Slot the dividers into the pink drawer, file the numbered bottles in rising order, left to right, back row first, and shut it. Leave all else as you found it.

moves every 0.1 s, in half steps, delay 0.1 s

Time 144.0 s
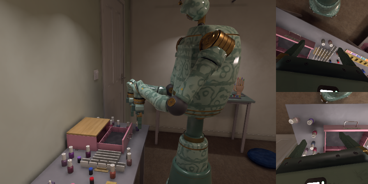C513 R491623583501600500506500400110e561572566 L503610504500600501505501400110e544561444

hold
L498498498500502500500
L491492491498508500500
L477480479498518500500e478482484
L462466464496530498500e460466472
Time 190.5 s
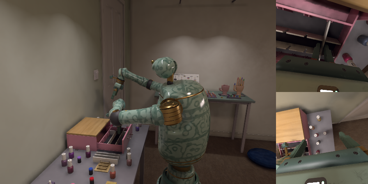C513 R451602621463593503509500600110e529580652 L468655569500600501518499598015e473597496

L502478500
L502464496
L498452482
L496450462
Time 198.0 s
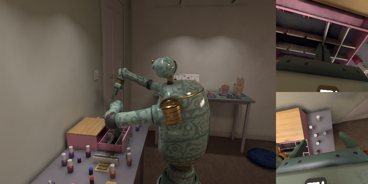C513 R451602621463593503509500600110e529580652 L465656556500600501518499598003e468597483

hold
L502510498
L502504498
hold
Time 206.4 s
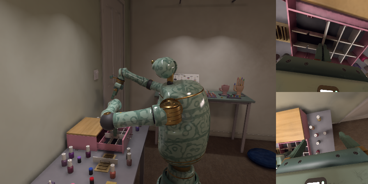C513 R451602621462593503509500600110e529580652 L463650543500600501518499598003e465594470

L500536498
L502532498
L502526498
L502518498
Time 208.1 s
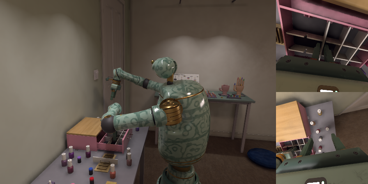C513 R449607614482598502514500599048e517577645 L463655543500600500518500598015e465596470

R495570472497506478494 L502464496
R496574480498504484500 L498452484
R496570486499502490497 L496448464
R499570490499502494500 L492456434
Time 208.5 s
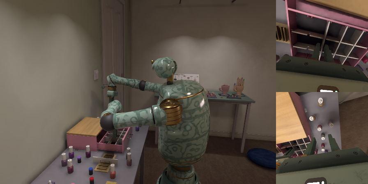C513 R447621609497600501518500598038e512582641 L463648541500600500518500598015e464590467

R499566494 L489470407
R500562496500500498500 L487482393
R500560496 L488490387
R500548498 L489498389
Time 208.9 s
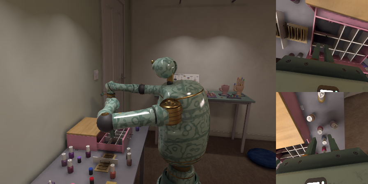C513 R447635608500600500518500598038e512590639 L460642522499600501518500598015e465587446

R502534500 L487502391
R502516500 L487504395
L488506401
L489512409
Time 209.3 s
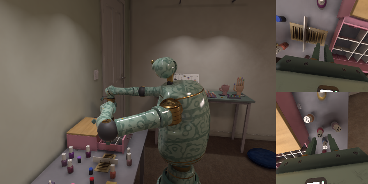C513 R447641607500600500518500598038e512593639 L457642500500600500518500598015e473587426

L493518424
L496524450
L497524476
L499516492
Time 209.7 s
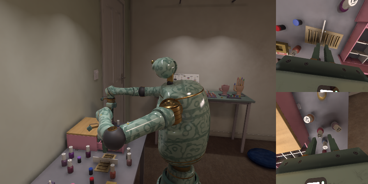C513 R447641607500600500518500598038e512593639 L455646486500600500518500598015e479590417

hold
hold
hold
hold
L500510500
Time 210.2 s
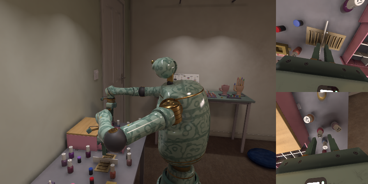C513 R447641607500600500518500598038e512593639 L455648486500600500518500598015e479590417

L500524500
L500536498
L500540498
L500536500
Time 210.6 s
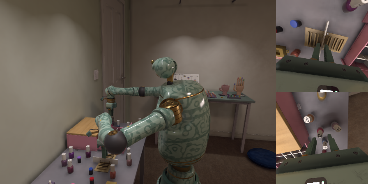C513 R447641607500600500518500598038e512593639 L454655486500600500518500598015e479594417

L500524500
L502514500
hold
hold
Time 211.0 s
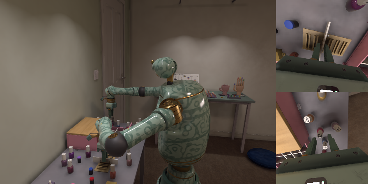C513 R447641607500600500518500598038e512593639 L454658485500600500518500598015e480596418

L500498500500500500485
hold
hold
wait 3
L502498500
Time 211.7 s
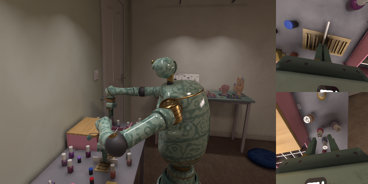C513 R447641608500600500518500598038e512593639 L454658486500600500518500598003e480596418

L502482500
L502464500
L500444500
L500432504
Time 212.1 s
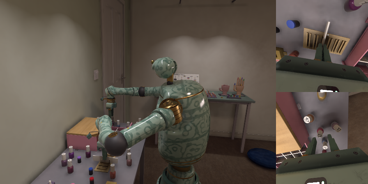C513 R447641607500600500518500598038e512593639 L455653486500600500518500598003e479592417

L502416520
L506406537
L507414562
L510430583
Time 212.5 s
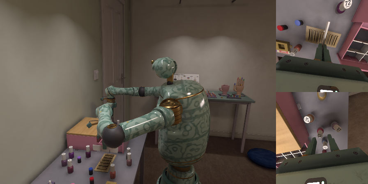C513 R447641607500600500518500598038e512593639 L455636491499600500518500598003e474582423

L512454599
L513470607
L515484609
L514496603
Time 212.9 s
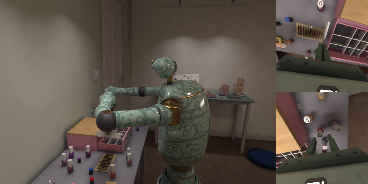C513 R447641608500600500518500598038e512593639 L458627512500600499518501598003e465575443

L512514587
L508530568
L505550542
L502560520
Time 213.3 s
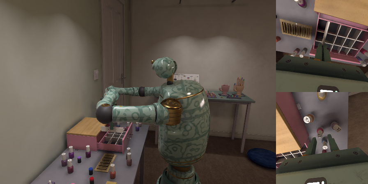C513 R447641608500600500518500598038e512593639 L460630529500600499518501598003e463579457

L503554506e502550504
L502538502
L502520500
hold
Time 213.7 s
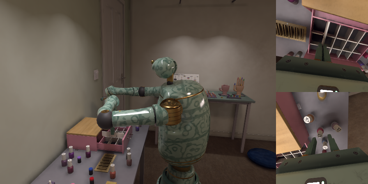C513 R447641607500600500518500598038e512593639 L461641531500600500518500598003e463586458

L500500498
hold
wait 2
L502510500
L502520498502500500500
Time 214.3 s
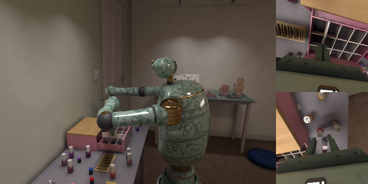C513 R447641608500600500518500598038e512593639 L460642530500600500518500598003e463587458

L502524498
L502520500
L502522502
L502524500
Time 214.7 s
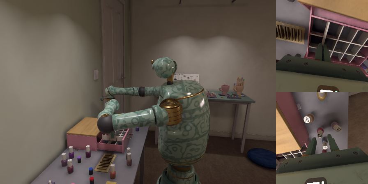C513 R447641607500600500518500598038e512593639 L461647530500600501518499598003e464591457

L500530500
L500534500
L502534500
L502530500
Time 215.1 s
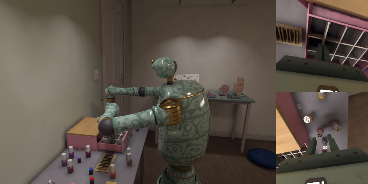C513 R447641608500600500518500598038e512593639 L461653531500600501518499598003e465595457

L502526498
L502522498
hold
hold
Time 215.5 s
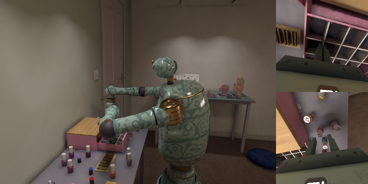C513 R448641607500600500518500598038e512593639 L460656531500600501518499598003e465597457

L502510498
L502504498
hold
hold
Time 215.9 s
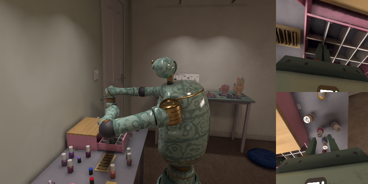C513 R447641608500600500518500598038e512593639 L460656531500600501518499598003e465597457

L502502498500500498512
hold
L500498500
hold
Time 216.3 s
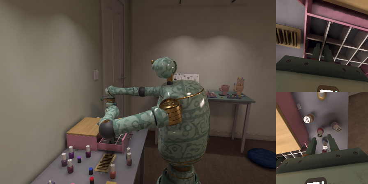C513 R447641607500600500518500598038e512593639 L460656530501600501518499598015e465597457

L502494500
L502492500
L500480500
L502464500
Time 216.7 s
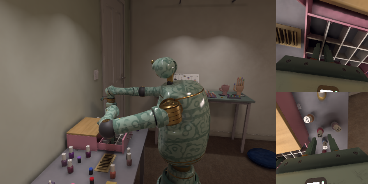C513 R447641607500600500518500598038e512593639 L461654530501600501518499598015e465596457

L505442493
L512428482500502498505
L527426458497506492500
L543436435496510486508
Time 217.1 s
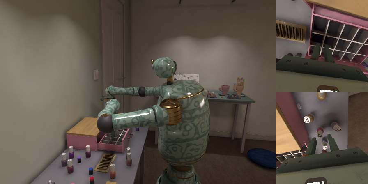C513 R447641608500600500518500598038e512593639 L463641526503600500520499598020e464586453

L554454415496514482500
L561472406494516483505
L565488404494516481500
L565498404492516481504
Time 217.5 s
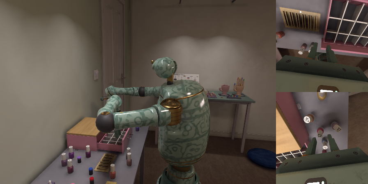C513 R447641607500600500518500598038e512593639 L475634508514599497530499595029e467581437

L561502406492514481500
L558506411492514483503
L553512419494514485500
L546518430494512487500
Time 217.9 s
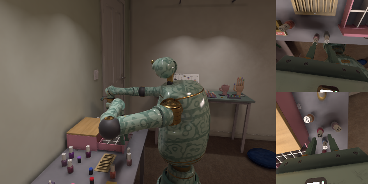C513 R447641607500600500518500598038e512593639 L486635489524597490540500592036e474581422

L531524454495506491500
L516526478495504495500
L505518493
hold
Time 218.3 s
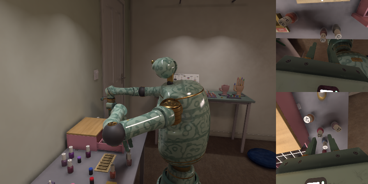C513 R447641608500600500518500598038e512593639 L490640483528595487543500590036e477584418

hold
hold
hold
L500512500
L498526502
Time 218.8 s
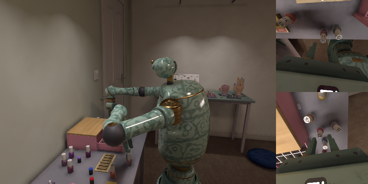C513 R447641608500600500518500598038e512593639 L490641483528595487543500590036e477585418

L500540502
L500544502
L502540500
L500528500
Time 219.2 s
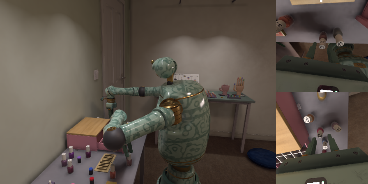C513 R447641607500600500518500598038e512593639 L490649484528595486543500590036e478591419

L500514500
L500504500
hold
L502500500
L502500500500500500463
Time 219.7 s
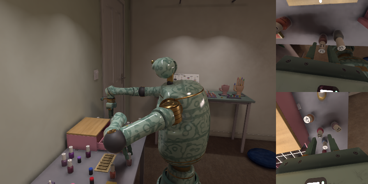C513 R447641607500600500518500598038e512593639 L490651484528595487543500590036e478592419

hold
hold
hold
L500496500
L500482500
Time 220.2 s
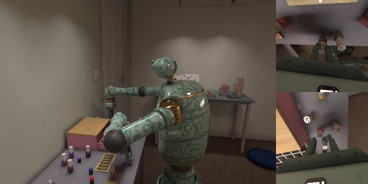C513 R447641607500600500518500598038e512593639 L490651484528595486543500590020e478592419

L500462500
L500434500
L497414504
L484406518
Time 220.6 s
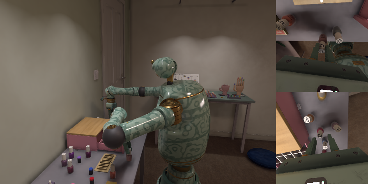C513 R447641607500600500518500598038e512593639 L489639484528595487543500590020e477583418

L468408534500500500500
L444432555
L428464569
L420486576
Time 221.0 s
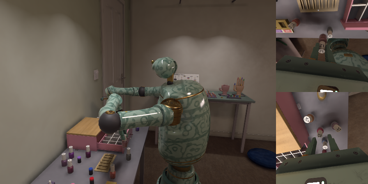C513 R447641607500600500518500598038e512593639 L479625494528595487543500590020e470573429

L419496580
L421502578
L420506576
L424510573
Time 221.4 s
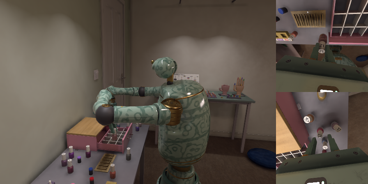C513 R447641607500600500518500598038e512593639 L462624511529595486543500590020e464573447

L430514569
L437522562
L448530551
L466536532
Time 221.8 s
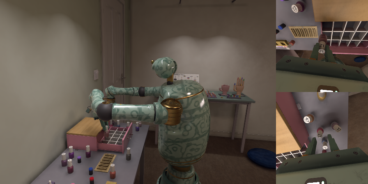C513 R447641608500600500518500598038e512593639 L449628524529595487543500590020e463576464

L484534514
L496522502
hold
hold
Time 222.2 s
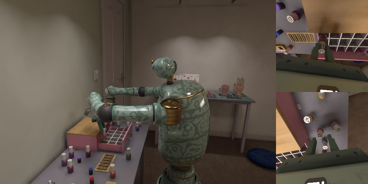C513 R447641607500600500518500598038e512593639 L447633526528595487543500590020e463580467

hold
hold
R499510494 L502514500
R497524488 L502532502
R497538488 L502548502
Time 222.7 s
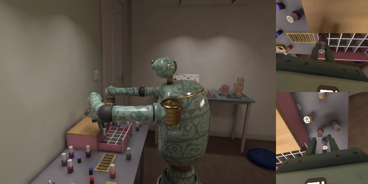C513 R447643607500600500518500598038e512594638 L447635526528595487543500590020e463582467

R497544492 L500554502
R500540496 L502548500
R500528500 L502536500
R502516500 L502522498
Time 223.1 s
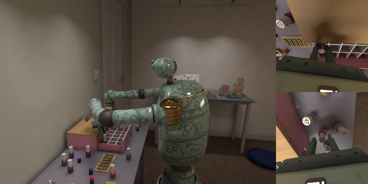C513 R446651606500600500518500598038e512599637 L448645526528595487543500590020e464589468

L500514500
hold
hold
hold
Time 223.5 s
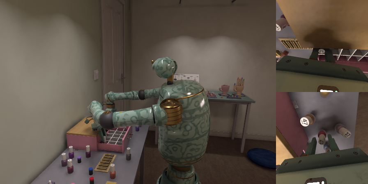C513 R447653606500600500518500598038e512599637 L447647526528595487543500590020e464590468

R500500500500500500462 L502504500500500500511
R500498500
L502502500
L502496498
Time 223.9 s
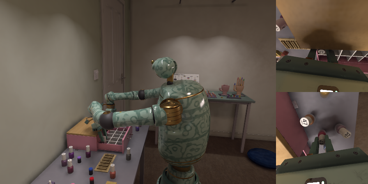C513 R446653606500600500518500598020e512599637 L447648526528595486543500590031e464590468

L502494498
R502494500 L502492500
R500480500 L500480500
R500462500 L502468500
